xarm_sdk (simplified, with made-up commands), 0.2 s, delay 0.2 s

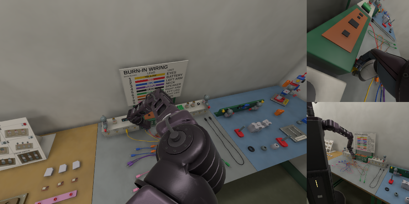R 368 -426 52, 16 7 -98, -80 -58 -17, 5, tips 12 30 104, 20 47 105, 5 48 105, -8 36 47, -18 35 43. Base. Head -60 46. Camera 91 -73 794, 35 -60 -72, -87 -50 0
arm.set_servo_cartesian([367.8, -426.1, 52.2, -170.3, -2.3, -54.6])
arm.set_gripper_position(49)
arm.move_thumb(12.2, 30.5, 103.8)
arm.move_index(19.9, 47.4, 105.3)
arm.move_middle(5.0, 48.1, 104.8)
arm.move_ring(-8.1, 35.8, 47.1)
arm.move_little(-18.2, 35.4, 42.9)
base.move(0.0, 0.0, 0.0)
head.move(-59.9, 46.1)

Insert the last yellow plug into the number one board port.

arm.set_servo_cartesian([376.6, -431.3, 51.1, -170.2, -2.4, -54.7])
arm.set_gripper_position(0)
arm.move_thumb(20.2, 66.2, 81.3)
arm.move_index(14.8, 24.3, 93.2)
arm.move_middle(4.3, 29.7, 93.7)
arm.move_ring(-8.2, 35.0, 47.7)
arm.move_little(-18.0, 35.5, 43.0)
head.move(-59.8, 46.1)
